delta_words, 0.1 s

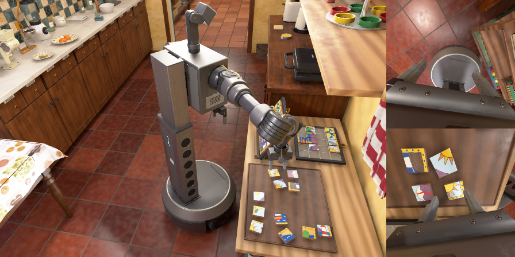R 355 1042 946, 0 100 -1, -100 0 0, 60. L 106 1183 1567, 0 100 0, 55 0 -84, 110. Base. Camera 1826, -5 63 78, 100 7 0

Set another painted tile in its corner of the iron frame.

R left 12 down 10 away 2 ccw 2 L right 0 B500500500
